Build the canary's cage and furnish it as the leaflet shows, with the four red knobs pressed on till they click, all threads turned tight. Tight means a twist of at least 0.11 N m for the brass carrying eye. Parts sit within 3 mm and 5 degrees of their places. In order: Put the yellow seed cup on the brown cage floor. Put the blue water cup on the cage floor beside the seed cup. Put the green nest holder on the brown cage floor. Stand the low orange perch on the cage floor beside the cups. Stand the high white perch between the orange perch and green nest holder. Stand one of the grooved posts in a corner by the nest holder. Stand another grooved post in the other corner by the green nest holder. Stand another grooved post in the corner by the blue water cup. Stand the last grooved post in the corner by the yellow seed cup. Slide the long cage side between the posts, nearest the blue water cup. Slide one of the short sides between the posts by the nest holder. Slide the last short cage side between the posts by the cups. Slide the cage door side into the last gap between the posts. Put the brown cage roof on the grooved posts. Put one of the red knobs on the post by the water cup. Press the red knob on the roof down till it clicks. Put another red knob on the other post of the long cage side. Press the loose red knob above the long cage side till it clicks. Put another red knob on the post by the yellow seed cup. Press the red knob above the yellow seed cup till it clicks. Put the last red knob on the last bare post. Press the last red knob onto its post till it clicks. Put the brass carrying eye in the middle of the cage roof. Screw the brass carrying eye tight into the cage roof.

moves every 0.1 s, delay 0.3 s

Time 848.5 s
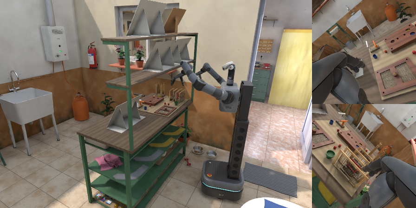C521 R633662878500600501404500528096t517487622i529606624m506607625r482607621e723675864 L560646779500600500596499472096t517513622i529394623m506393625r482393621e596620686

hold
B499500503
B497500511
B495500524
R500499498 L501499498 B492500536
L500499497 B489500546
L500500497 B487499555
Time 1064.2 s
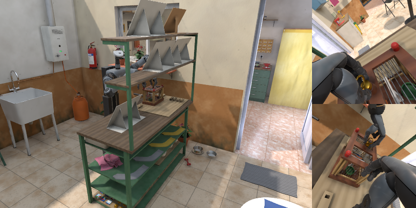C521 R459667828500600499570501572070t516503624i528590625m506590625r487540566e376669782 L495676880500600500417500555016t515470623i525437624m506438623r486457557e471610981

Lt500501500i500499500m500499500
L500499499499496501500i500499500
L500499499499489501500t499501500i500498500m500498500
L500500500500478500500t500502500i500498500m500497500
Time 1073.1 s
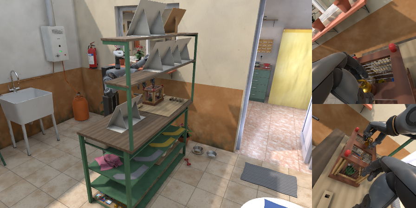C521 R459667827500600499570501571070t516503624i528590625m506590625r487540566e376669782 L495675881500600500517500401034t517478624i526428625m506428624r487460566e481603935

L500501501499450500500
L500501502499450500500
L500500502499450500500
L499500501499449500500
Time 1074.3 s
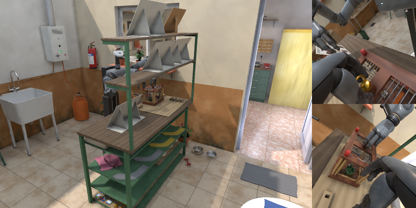C521 R459667827500600499570501571070t516503624i527590625m506590625r487540566e376669782 L495676881499600502561498580034t517478624i526428625m506428624r487460566e476612976

L500500499499485500500t500495500i499506500m500505500
Lt500496500i499506500m500505500
Lt500495500i499506500m500505500
L500500500500500500500t500500499i500501499m500505500
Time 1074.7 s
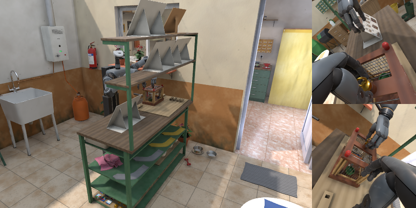C521 R459667827500600499570501571070t516503624i527590625m506590625r487540566e376669782 L495676881499600500511500599022t517473624i525435625m506433624r487460566e471614985

L499500500t500500499i500501499m500505500
Lt501491498i499507498m500503499r500500499
Lt502482496i499510498m500505498r500500497
Lt502481495i499510498m500505497
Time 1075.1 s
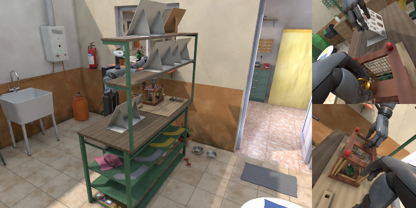C521 R459667827500600499570501571070t516503624i527590625m506590625r487540566e376669782 L495676881499600500510500599019t516473624i525437625m506438625r487460566e471614985

Lr500500497
L500500500500501500500t501484495i499510497r500500497
L500500500500507500500m500506497r500500497
L499500500500516500500r500500497
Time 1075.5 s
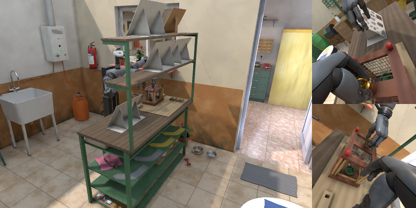C521 R459667827500600499570501571070t516503624i528590625m506590625r487540566e376669782 L495676881499600500510500599016t517471624i525438625m506438625r487460564e470614985

L499500500501528500500
L500500501501538500500t502483495m500507497r500499497
L501500500500545500500t503482495i499511497m500508497
L501500500500550500500t503480494i499512496
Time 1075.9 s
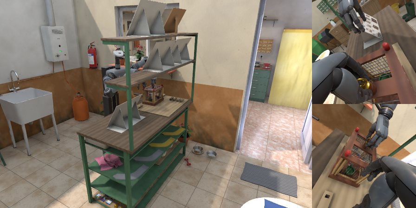C521 R459667827500600499570501571070t516503624i527590625m506590625r487540566e376669782 L494676881499600500528500596016t516470623i525438625m506437624r487460560e473614981

L500500500500552500500t503478493i499513496m500509496r500499499e520498457
L500500500500551500500r500499499
L500500500501551499500r500499499
L500500500501551499500r500499499
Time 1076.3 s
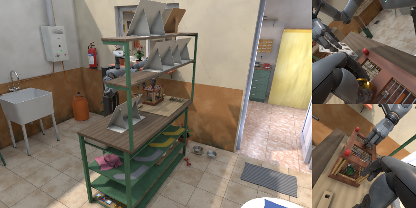C521 R459667827500600499570501571070t516503624i527590625m506590625r487540566e376669782 L495676881499600500584500555016t517470624i525438625m506438624r487459558e482615966

L500500500501551499500e506497461
L501500500501551499500
L500500500501551499500
L500500500500551499500e495487474
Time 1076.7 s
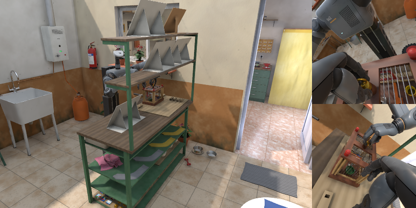C521 R459667827500600499570501571070t516503624i527590625m506590625r487540566e376669782 L495676881499600500598501480016t516470624i525438625m506438624r486457557e487615948

L501500500500552499500e488475479
L501500500500552498500e486473486
L500500500500551498500e485474493
L500500500500551499500e485476501
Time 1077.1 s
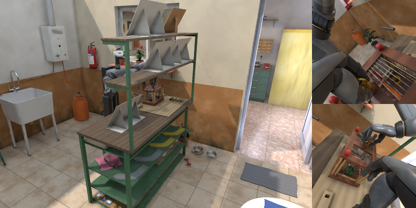C521 R459667827499600499570501571070t516503624i528590625m506590625r487540566e376669782 L495676881499600500556501417016t516470624i525438625m506438624r486457556e485609937

L501500500500551499500
L501500500500551499500
L500500500500551499500e493490526
L500500500500551500500
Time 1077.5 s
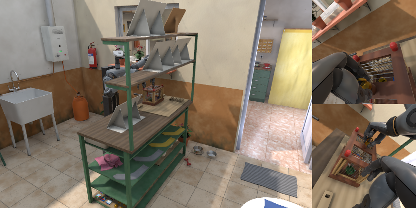C521 R459667827500600499570501571070t516503624i527590625m506590625r487540566e376669782 L495676880500600500471500404016t516470624i525438625m506438624r486457556e479600937

L500500500500552500500
L500500501500551500500
L499500501500551500500
L499500500500549500500
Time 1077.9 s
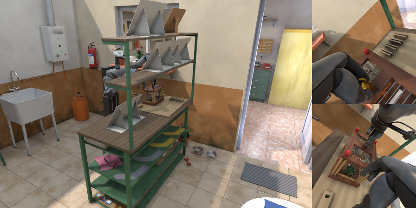C521 R459667827500600500570501571070t516503624i528590625m506590625r487540566e376669782 L495676880500600500417500444016t516470624i525439625m506438624r486457556e477598951

L500500501500540500500
L500500501500529500500t502484495i499509497m500507497
L500499500499516501500t501494499i500503499m500502499
L500499499499504501500t500501500i500499500m500499500
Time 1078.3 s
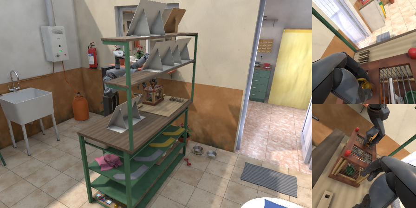C521 R459667827500600499570501571070t516503624i528590625m506590625r487540566e376669782 L495676880500600501401500516016t516470624i525439625m506438624r486457556e474604972

L500499499500495500500t500501500i500499500m500499500
L500499500500489500500t500502500i500499500m500498500
L500500500500478501500t500502500i500498500m500498500e505487478
L500500500500467501500t500505500i501493500m500494500r500501502
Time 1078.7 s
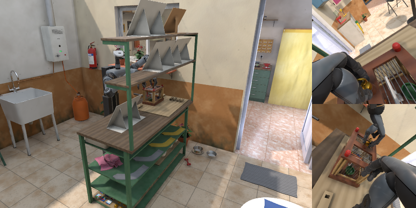C521 R459667827500600499570501571070t516503624i528590625m506590625r487540566e376669782 L495676880500600500406500533020t516472624i525437626m506436624r486457556e473606976

L501500499500458500500t500507500i501489499m500493500r500501505
L501500499501452500500t500504500i501491499r500503506e508486450
L500500500501449500500i500497499r500502506
L500500500501449499500r500501505
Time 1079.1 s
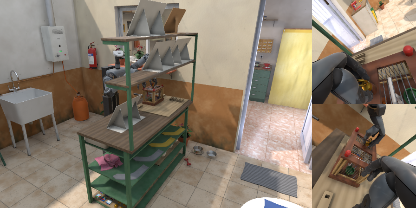C521 R459667828500600499570501571070t516503624i528590625m506590625r487540566e376669782 L495676881499600499400499496027t516476624i525432626m506432624r487458557e476601962

L500501501501449500500r500500504
L500501501500449500500i500501500e506505469
L501500501500450500500
L500500501500449500500
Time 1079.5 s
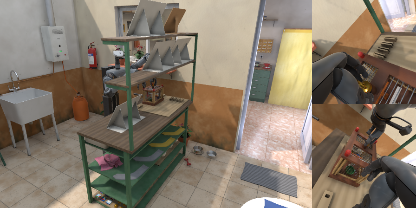C521 R459667827500600499570501571070t516503624i527590625m506590625r487540566e376669782 L495675880500600500439500421034t516479624i526427624m506428624r487460565e479599943

L500501501500450500500e507512490
L500500501500450500500
L500500501499449500500
L500500501499450500500e506510511
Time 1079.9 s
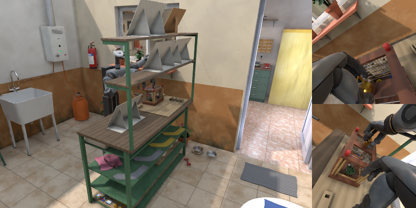C521 R459667827500600499570501571070t516503624i527590625m506590625r487540566e376669782 L495676881501600501503501400034t516479624i526428624m506428624r487460566e481603935

L500500502499450500500
L500500502499450500500
L500501501499449500500e500503529
L499500501499449500500
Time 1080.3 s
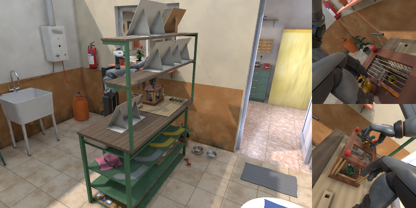C521 R459667827500600499570501571070t516503624i528590625m506590625r487540566e376669782 L495675881501600501578500437034t516479624i526428624m506428624r487460566e484608940

L499499501499449500500
L499500500499450500500
L499500500499449500500
L499500500498449500500
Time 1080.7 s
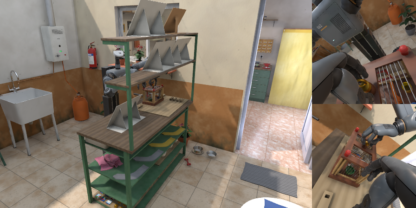C521 R459667827500600499570501571070t516503624i528590625m506590625r487540566e376669782 L495676881500600502600500501034t516479624i526428624m506428624r487460566e483609954

L499500500498449499500e482511548
L498499500499450499500
L499499500499450499500
L499499499499451499500t500496500i500502500m500503500e480507530
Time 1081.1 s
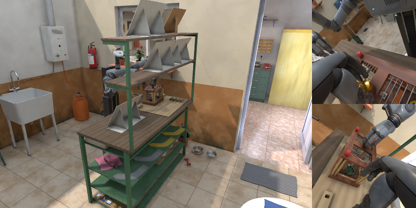C521 R459667827500600499570501571070t516503624i528590625m506590625r487540566e376669782 L495676881499600502571499571034t516479624i526428624m506428624r487460566e477611973

L499499499499460499500t500494500i500504500m500505500
L499500499499471499500t500494500i500504500
L500500499499485500500t500494500i500504500m500505500
L500500499499495500500t500495500i500504500m500505500
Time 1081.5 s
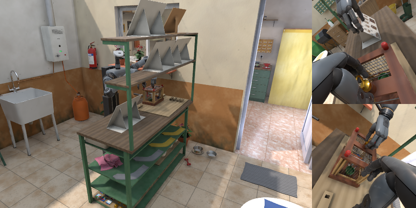C521 R459667827500600499570501571070t516503624i527590625m506590625r487540566e376669782 L494676881499600501504499600031t516477624i526429624m506430624r487460566e469614986

Lt500499499i500504500m500505500
Lt500500499i500504500m500505500
Li500505500m500500499
Li500505500m500499500
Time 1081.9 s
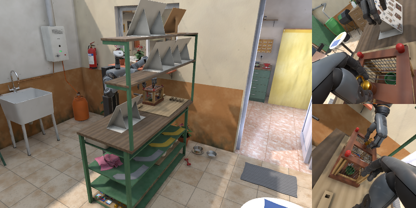C521 R459667827500600499570501571070t516503624i528590625m506590625r487540566e376669782 L495676880500600500484500599020t516471624i525434625m506436625r487460566e468614987

Lt501496499i500501499m500503499
Lt501488497i500504498m500507498r500500498
Lt502487497r500500497
Lt501486497i500506499m500506498
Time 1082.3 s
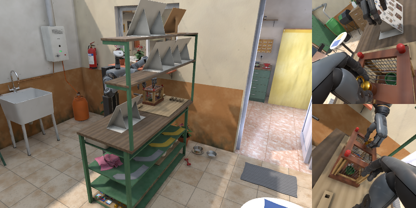C521 R459667827500600499570501571070t516503624i527590625m506590625r487540566e376669782 L494676880500600500484500599020t516473623i525437625m506437625r487460566e468614987

L499499501t502486496i500506498m500507497r500500497
Lt502486496i499507498r500500497
Lt502485496i499508498m500508497
Lr500500497
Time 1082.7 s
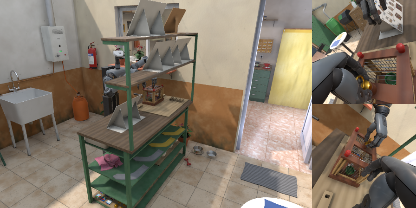C521 R459667827500600499570501571070t516503624i528590625m506590625r487540566e376669782 L494676881500600500484500599017t516471623i525437624m506438624r487460563e468614987

hold
L499499500501500500500t502484496m500508497r500499497
L499500500501504501500t502483495i499508497
L499500500500511501500m500509497
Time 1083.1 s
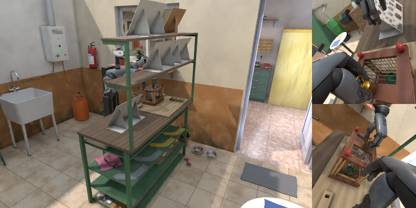C521 R459667827500600499570501571070t516503624i527590625m506590625r487540566e376669782 L494676881500600500484500599016t516471623i525437625m506439624r487460559e468614987

L499500500500522500500i499509497r500499499
L500500501501534500500
L500500501501542501500t502482494m500509496r500499499
L500500500500548501500t502480494i499510497r500499499e521497471
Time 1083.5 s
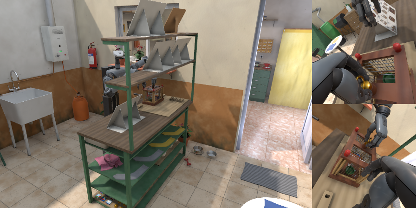C521 R459667827500600499570501571070t516503624i528590625m506590625r487540566e376669782 L494676881499600501502499600016t517471623i525437624m506439625r487459558e470614986

L500500500499551500500
L500500500499551500500
L500500501500551500500
L500500501501552500500e516499455
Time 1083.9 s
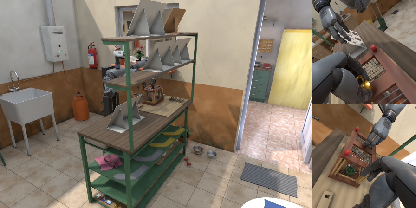C521 R460667827500600499570501571070t516503624i527590625m506590625r487540566e376669782 L494676881499600501567500575016t517470623i525437624m506439624r486457556e478614974

L500500500501551500500
L500500500500551499500
L500500500500551499500
L500500501501551499500e501494466
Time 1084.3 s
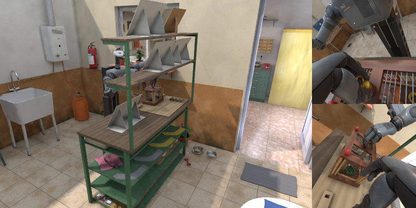C521 R459667827499600499570501571070t516503624i528590625m506590625r487540566e376669782 L495676881498600501600502506016t517470623i525437624m506439624r486457556e485614955

L500500501501551499500
L500500500500551499500e494485477
L500500500500551499500e489477481
L501500500500551499500e486475487
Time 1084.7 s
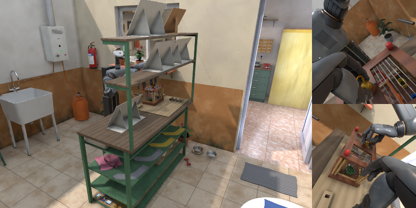C521 R459667827500600499570501571070t516503624i528590625m506590625r487540566e376669782 L495676881498600501575502434016t517470623i525437624m506439624r486457556e486613941

L501500500500551499500
L501500501500551499500
L501500501499552499500e492485514
L501500500499552499500
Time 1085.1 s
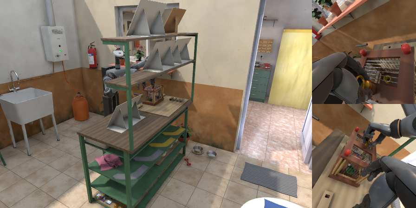C521 R459667827500600499570501571070t516503624i528590625m506590625r487540566e376669782 L495676880498600501507501400015t517470623i525437624m506439624r486457556e482604935

L500499500499551499500
L500499500499551499500
L500500500499552500500t501481494m500509496
L500500500499552500500
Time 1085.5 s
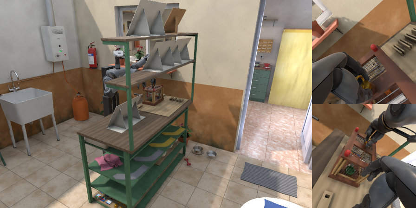C521 R459667827500600499570501571070t516503624i528590625m506590625r487540566e376669782 L495676880499600501435500424015t517470623i525437624m506439624r486457556e479600944

L499499500499546500500
L499499501499536500500
L499499500499522500500t500490497i500505498m500505498
L500499499499509500500t500499500i500501500m500501500
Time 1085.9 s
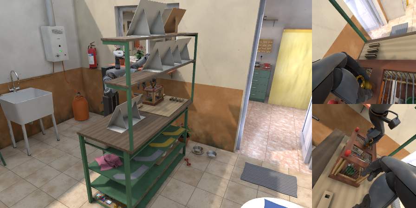C521 R459667828500600499570501571070t516503624i528590625m506590625r487540566e376669782 L494676881499600502400499496015t517470623i525437624m506440624r486457556e477602962

L500499499499500500500t500501500i500499500m500499500
L500499499499494500500t500501500i500498500m500498500
L500499500500485500500t500501500i500498500m500498500
L500499500500474500500t500502500i500497500m500498500e504490472
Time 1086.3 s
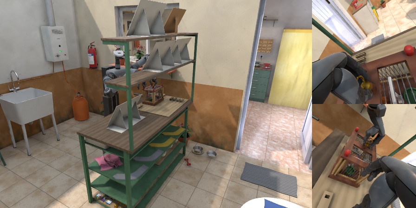C521 R459667827500600499570501571070t516503624i527590625m506590625r487540566e376669782 L495676880499600501400499509018t517472624i525436625m506438625r486457556e476604968

L500500500500464500500t500508499i501493500m500490499r500501504
L500500499500456500500t500506500m500491500r500501505
L500500499501452500500t500504500m500494500r500501505
L501500500501451500500i500499500r500501505e506500461
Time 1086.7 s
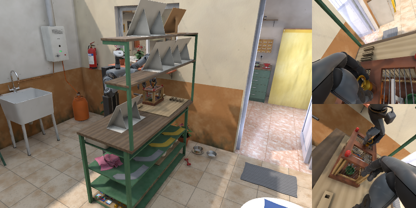C521 R459667828500600499570501571070t516503624i527590625m506590625r487540566e376669782 L495676881499600500404499472025t517475624i525432625m506434625r486458557e477601958

L501501501501451500500r500501505e502499466
L500500502501451499500r500501504e500498471
L500499501500451499500
L500500500500452500500r500500501
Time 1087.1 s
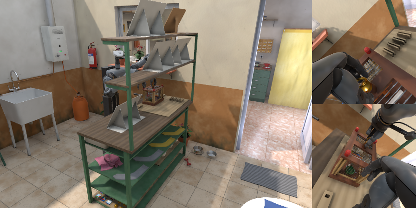C521 R459667827500600499570501571070t516503624i528590625m506590625r487540566e376669782 L495676880499600501449500414035t517479624i526428625m506428625r487459564e480601941

L500501501500452500500e506511494
L501501502500451500500
L500500501500452500500
L500500501500452500500e505508513
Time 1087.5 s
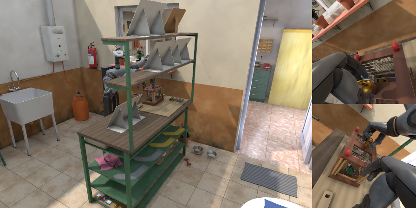C521 R459667827500600499570501571070t516503624i528590625m506590625r487540566e376669782 L495676881500600501521501402034t517479624i526428625m506428625r487460566e481604935

L500500501500456500500t500495500i500504500m500505500
L500501501500466500500
L500501501499479500500t500495500i500505500m500505500
L500500501499492500500t500495500i500505500m500505500
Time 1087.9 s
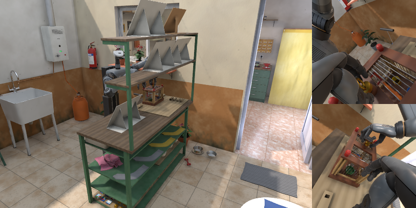C521 R459667827500600499570501571070t516503624i527590625m506590625r487540566e376669782 L495676881499600502584502446030t517477624i526430625m506431625r487460566e484607939

Li500505500m500505500
L499500499500500500500t500501500i500505500m500505500
Li500505500m500501500
Li500505500
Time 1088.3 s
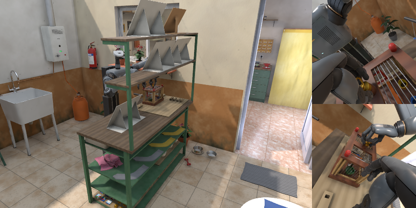C521 R459667827500600499570501571070t516503624i528590625m506590625r487540566e376669782 L495676881499600501590501457020t517473624i525436625m506436625r487460566e484608943

Li500505500
Lt500494499i500502499m500503499
L500500500t501488498i500503499m500506498r500500498
Li500503498r500500497
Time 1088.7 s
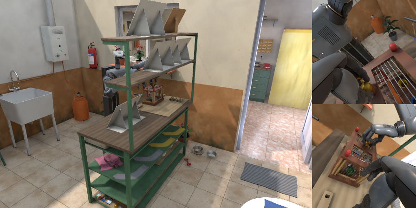C521 R459667827500600499570501571070t516503624i527590625m506590625r487540566e376669782 L495676881499600501590501457020t517475624i525440625m506437625r487460566e484608942

Lt501489497i500505498m500505498
L500500500500501500500t501487496i500506497m500507497r500500497
L500500500499507499500t501486496i499507498r500500497
L500500499499515499500
L500500499500527500500r500500497e497495485
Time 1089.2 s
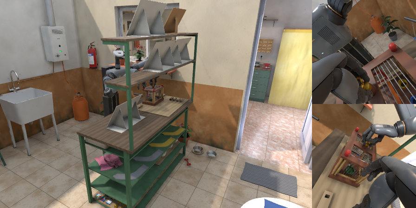C521 R459667827500600499570501571070t516503624i528590625m506590625r487540566e376669782 L495676881499600501590501456016t517472623i525440624m506438624r487460563e484608942

L500500499500538500500
L500500499500544499500t501485496m500508497r500499497
L500500499500548499500t501483495i499508497m500509497
L500500499500550499500t501481494i499510496m500510496r500499498e493488494
